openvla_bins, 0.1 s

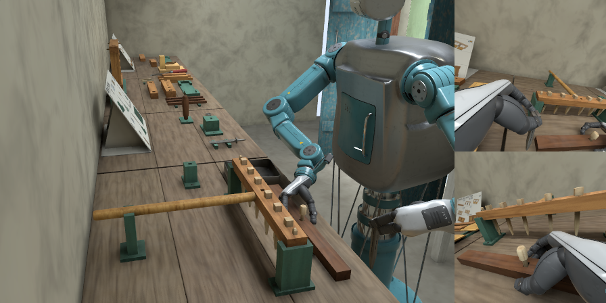R 200 188 1085, 20 85 -48, -97 10 -24, 49, tips 15 14 124, 21 78 125, 4 78 125. L 295 138 780, -36 27 89, 90 -16 41, 4, tips 18 -33 124, 16 -59 126, 7 -45 63. Base. Camera 594, 0 -93 -37

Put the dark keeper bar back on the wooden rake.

128 128 128 128 128 128 115 128 132 128 128 125 128 129 123 127 128 128 128 128 128 128 0 128 128 128 128 128 128 128 128 128 128 128 128
